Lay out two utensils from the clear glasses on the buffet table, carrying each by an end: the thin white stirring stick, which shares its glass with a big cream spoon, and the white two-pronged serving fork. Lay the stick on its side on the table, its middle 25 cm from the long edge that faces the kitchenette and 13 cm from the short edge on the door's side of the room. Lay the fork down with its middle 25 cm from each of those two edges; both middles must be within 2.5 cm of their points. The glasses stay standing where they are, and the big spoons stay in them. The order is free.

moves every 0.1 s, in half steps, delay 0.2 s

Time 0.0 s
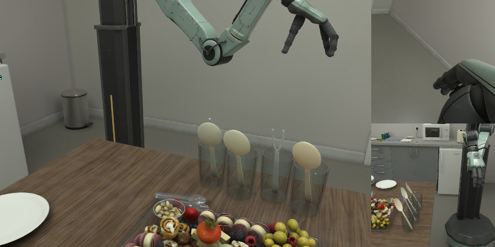C521 R601539516500600500597500475115t519487648i527625649m505626650r484626645e532547558

hold
Rm500498500
Ri497500500m500477498r500488501
Ri495500500m501448482r500451492
Ri493500499m502437455r502431465
Rm502456451r503443438
Rm502482466r504475447
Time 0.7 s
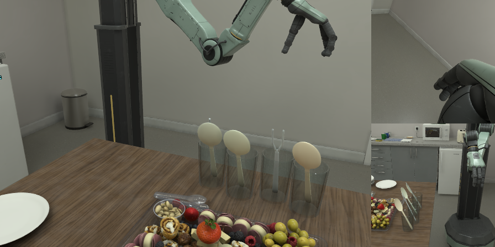C521 R601539516500600500597500475097t519487648i523624649m506583638r483589642e532548558

Rm501496487
Rm500499493r500500492
Ri500501500m500500495
R494500494t500503501i500497500m500500496
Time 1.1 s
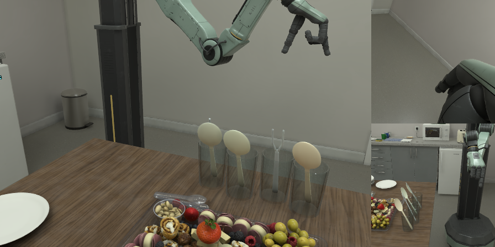C521 R601539516500600500597500475081t520487647i520621650m508553595r487548581e532548558

R486500486498500500500t500507501i500493500
R474500472494500498500t500510501i500491500
R460500458490500498500t500510500i500491500
R446502444488500498500t500510500i500491500
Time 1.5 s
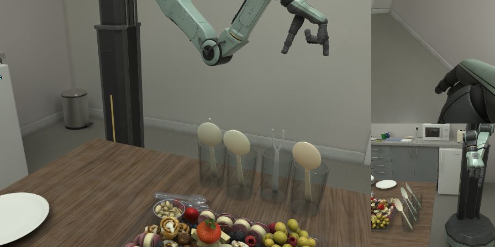C521 R599539514500600499597500475072t520493649i520615650m508553590r487548580e530548557

R436502434486502498500t500510500i500490498
R432504428484502498500t500510500i500489492
R432506428484500498500t500510495i501490487
R432506428484502500500t500511488i502491484
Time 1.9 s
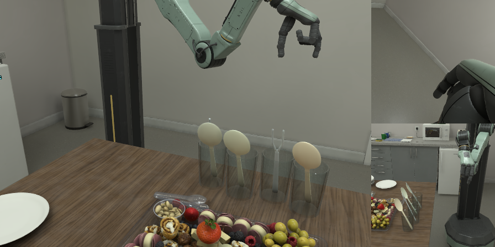C521 R587540500502599489597495475052t520506649i520601649m508553590r487548580e521550552

R432506428484502500500t501509484i502492489
R434506428484502502500t502507486i502491495
R434508428484502502500t501507491i501491498
R432508430482502502500t501509496i501490500
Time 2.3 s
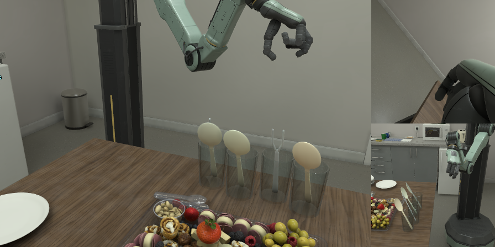C521 R572541483503597477596491475031t521520635i522588631m508553590r487548580e511552548

R432508430482502502500t500510499i500495500
R434508428482504504500i500495500
R434508428482504504500t500506500
R434508428482502504500t500504500i500499500
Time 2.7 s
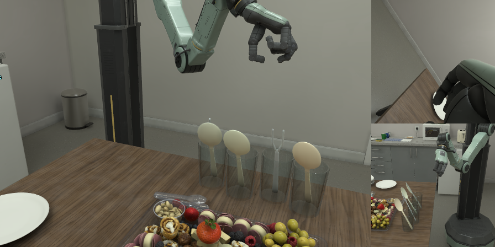C521 R557543466501594465596489475016t522531629i523578631m508553590r487548580e503553544

R434506428482502506500t501501498i501495498m500500499r500500498
R434506430482504506500t500498500i500499500m500499500r499500500
R434508430482504506500t500501500m500500501r500500501
R434508428482504508500t500502500i500499500m500501500r500500501
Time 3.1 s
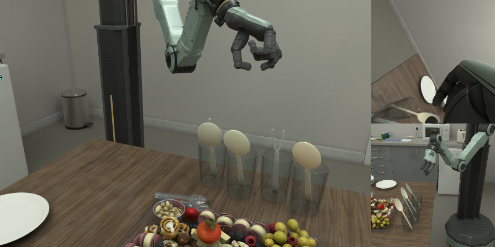C521 R542544449497588453596490474009t522535628i524574630m508552589r487548579e495552541

R434506428484504508500t501507497i501493497m500500497r500500497
R440504434484504508500t500502500i500501500m500501500r500500499
R448502442486504508500m500500501r500500501
R460502458488504506500
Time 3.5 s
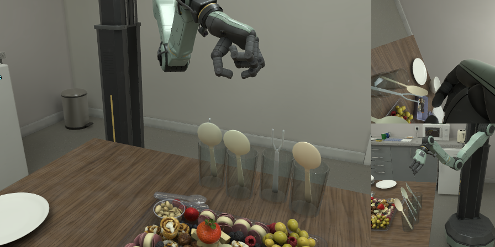C521 R527546433491581443596492472004t523539627i524571629m508552588r486548578e489549538

R474500472492502504500r500500501
R488498486496502502500
R496498494
hold
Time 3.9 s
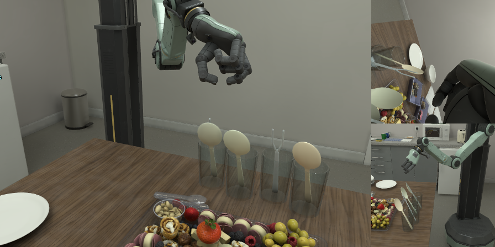C521 R519546424486577437596493471007t522538629i524575630m508553589r486548580e486548536

hold
R500500502498500500500
R498506506496498502500
R496514508494498504500
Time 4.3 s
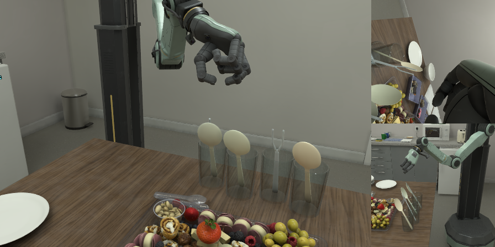C521 R518546423486576437595493471007t522538629i524575630m508553589r486548580e486548536

R492524514490498506500
R490534518486496510500
R488538520484496512500
R488536520486496510500
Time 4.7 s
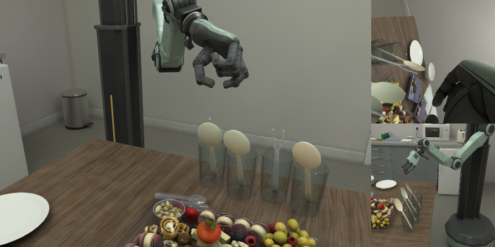C521 R517550426484572432596495473007t522538629i524575630m508553589r486548580e485555542

R490528514490498508500
R492518508492500506500
hold
R500502502
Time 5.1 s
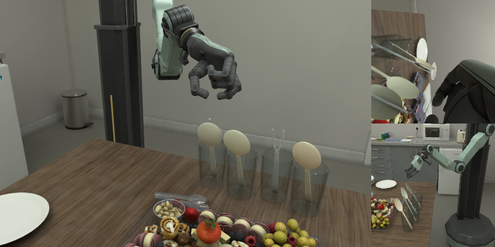C521 R514556429481563425597500475007t522538629i524575630m508553589r486548580e485561549

hold
hold
R500506500
R500514500
R502524498
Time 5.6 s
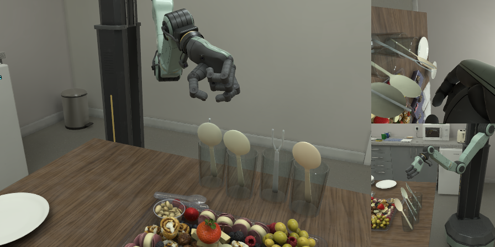C521 R514557429481563424597500475007t522538629i524575630m508553589r486548580e485562549

R502530496
R500536496
R500536494
R500528494
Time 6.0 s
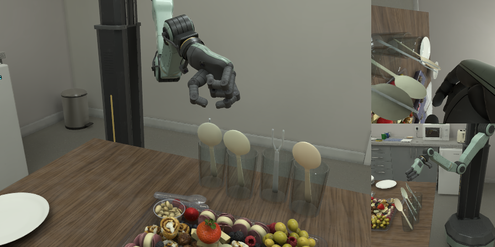C521 R514563428481563424597500475007t522538629i524575630m508553589r486548580e484563551

R498518494
R498510494
R498506496
hold
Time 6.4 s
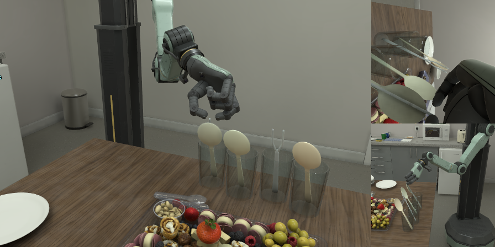C521 R514568427481563425597500475007t522538629i524575630m508553589r486548580e484564552

hold
Rt500502500i500499500
Rt500505500i500495500
hold
Ri501495500
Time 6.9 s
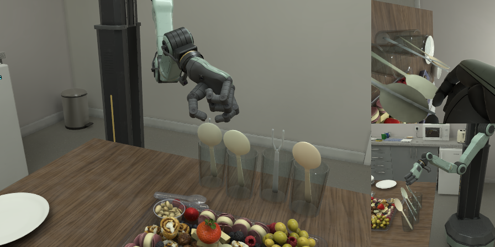C521 R514569426481563424597500475006t522539629i524575630m508553589r486548580e484564552

Rt500502500i501495500
Rt500502500i501495500
Rt500503500i500495500
Rt500504500i500495500
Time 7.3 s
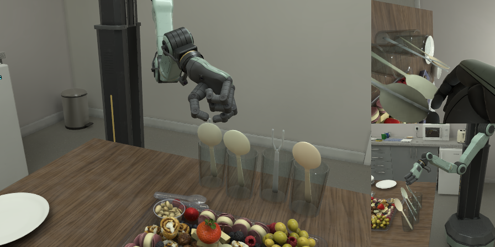C521 R514569426481563424597500475000t522543629i525568631m508553589r486548580e484564552

Rt500504500
Rt500504500
Rt500500499
Rt500502498i501496498m500500499r500500499
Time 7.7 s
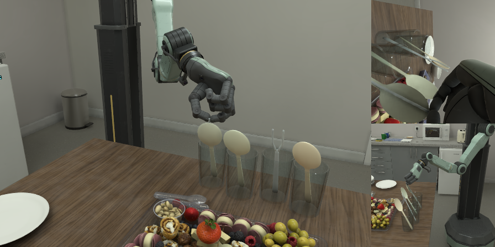C521 R514569426481563424597500475000t522547629i525564631m508553589r486548580e484564552

Rt501505497i502494496m500500496r500500496
R500498500t501507496i501493495
R500494498i501493496m500500496r500500496
R500488496m500500496r500500497
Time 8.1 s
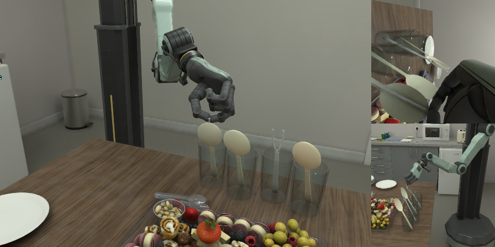C521 R514569426481563424597500475000t523547629i526563631m508553587r486548577e484564552

R498474492m500500496r500500497
R496458486m500500496r500501497
R494438478
R492422470m500500496r500501497
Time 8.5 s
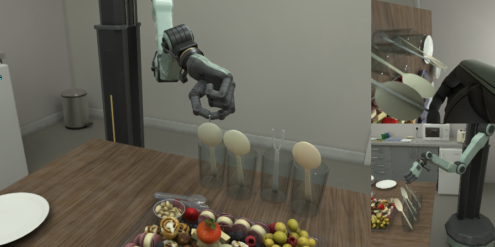C521 R514565425481563424597500475000t523547628i526562630m508553582r487548573e484561549

R490412466
R490410468m500501497r500501497
R492416472
R494428476
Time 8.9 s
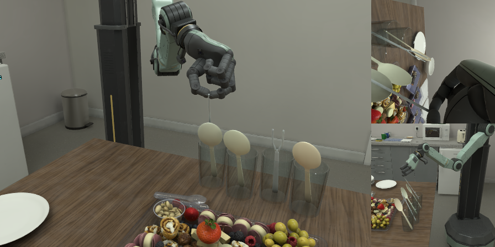C521 R512547418481563424597500475000t523547628i526562631m508553577r486550570e484550538

R496448482r500501499
R498468488
R498484494
hold
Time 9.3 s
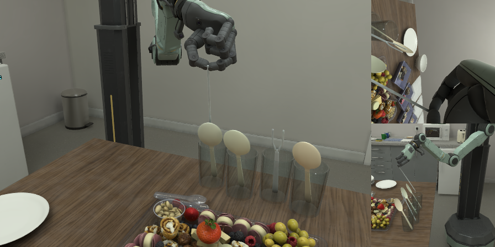C521 R511533413481563425597500475000t523547628i526562631m508554576r486551568e484541531

hold
hold
R494500506500504498500
R488500516500510496500
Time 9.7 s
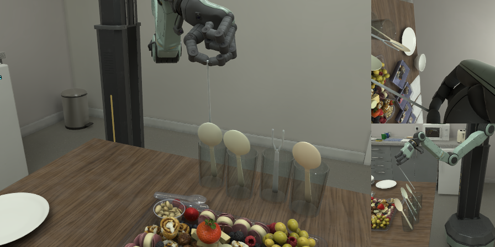C521 R510532413481563425597500475000t523547628i526562631m508554576r486551568e484541531

R478500528502518496500
R468502536502524494500
R460504546502530490500
R454504552502534490500
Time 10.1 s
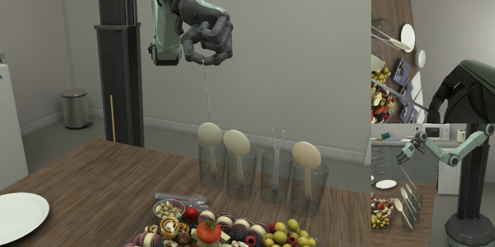C521 R506532417475564427594497466000t523547628i526562631m508554576r486551568e484546535

R450506552504536490500
R450510552504536488500
R452512552504536490500
R452514552504536490500
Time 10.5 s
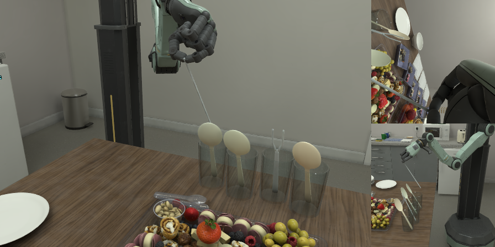C521 R495534429463568436582490443000t523547628i526562631m508554576r486551568e483555542

R452516552504538490500
R452520552504538490500
R452524550504536490500
R452528548504536490500
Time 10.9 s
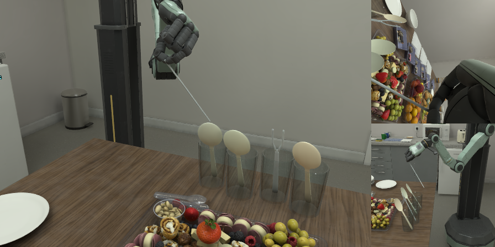C521 R484537441454573450562486423000t523547628i526562631m508554576r486551568e482562549

R452530548504536490500
R454532546504536490500
R454534546504538490500
R456538546504538490500
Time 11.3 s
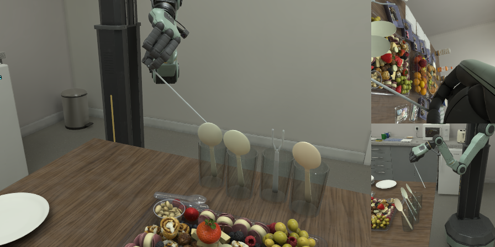C521 R473544453449578464538483409000t523547628i526562631m508554576r486551568e481567556

R458542542504536490500
R458546540504536490500
R460546538504536490500
R460550538504536488500
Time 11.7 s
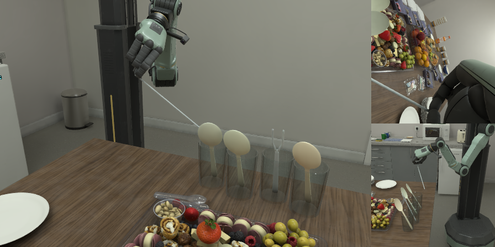C521 R463553463448583481509483402000t523547628i526562631m508554576r486551568e480571562

R462554536504536490500
R464556534504536490500
R466558532504536490500
R466558530504536490500
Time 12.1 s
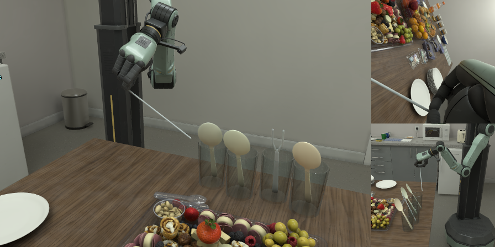C521 R455565472453588497481486403000t523547628i526562631m508554576r486551568e479575568

R470562530504534488500
R472564526502534488500
R472564524502536490500
R472566524502534490500
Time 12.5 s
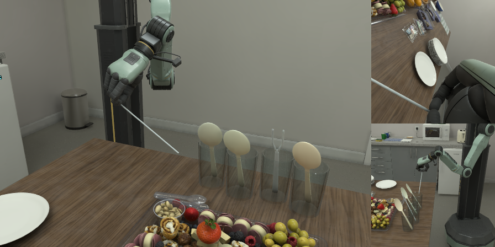C521 R448579479462592511454492412000t523547628i526562631m508554576r486551568e477577572

R474568522498528486500
R474570522494522482500
R476572522488514478500
R478572520482506476500
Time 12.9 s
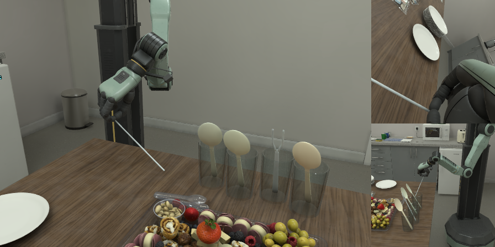C521 R442594485476595518433497425000t523547628i526562631m508554576r486551568e474579577

R480574518476502476500
R484572516474500476500
R488566514476500478500
R492556510480500480500
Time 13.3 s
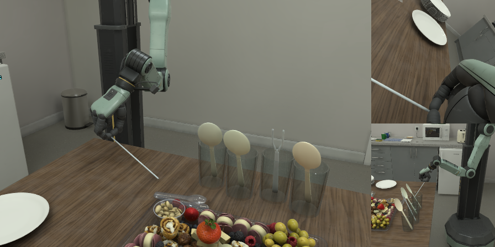C521 R438611488495600505430500429000t523547628i526562631m508554576r486551568e471584592

R496542506486500486500
R498528502488500490500
R500516500492500494500
R500510502496500496500t501505497i501495497
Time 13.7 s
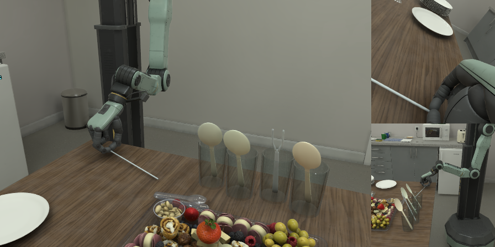C521 R437622489508599492430500429000t523547628i526562631m508554576r486551568e471585600

Rt500502499i500498499
Rt500499500i500501500
R500500500
Rt500499500i500501500
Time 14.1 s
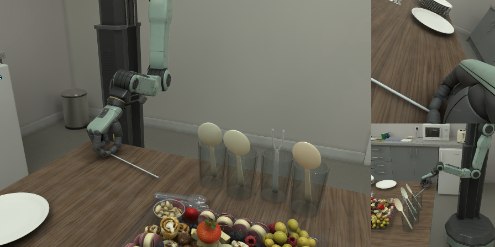C521 R437624489511599489430500429000t522547628i525563631m508554576r486551568e471585601

Rt500498500i500502500m500500501r500499501
Rt500494500i499507500m500499506r500498506
Rt500492500i499509500m500498509r500497508
Rt500495500i499507500m500499509r500498508
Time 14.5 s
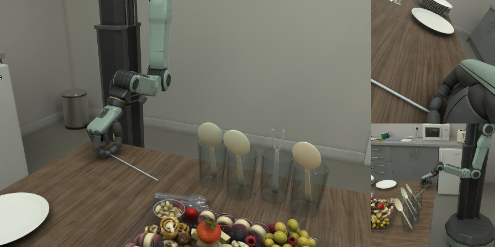C521 R437624489511599489430500429000t522545628i525565631m508554577r486551568e472585601

Rt500499500m500500507r500500506
hold
Rr500500502
Rm500500501
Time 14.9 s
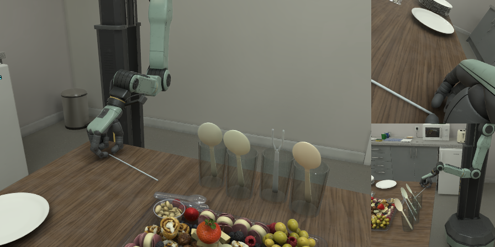C521 R437624489511599489430500429004t522539628i524573631m508552588r486548578e472585601

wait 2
R504488496500498502500t500497500i499503499
R510474492500496504500t500493501i499507500
R520460488498490506500t500490501i499510500
R532448480496484510500t500490500i499509500
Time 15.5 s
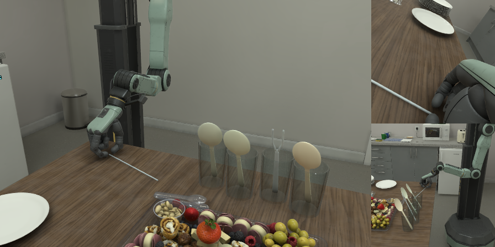C521 R438622489510599489430499428006t522538628i524575630m508552589r487548579e472585601

R544440472496476514500i499506500
R554438466496472516500
R560440462494470518500
R562442460494468520500
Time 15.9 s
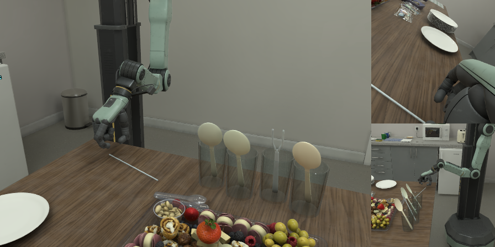C521 R446610484503599488442491419023t522527629i522585631m508552589r487548579e472585597

R564448460494468520500
R566450458494466518500
R568452458494466518500
R568454458492468518500
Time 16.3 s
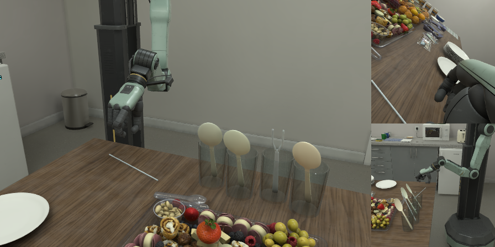C521 R459598475491598482465480408023t522527629i522586631m508552589r487548579e475584591

R568456458492468518500
R568456456494468518500
R568460458494468518500
R570462458494468518500
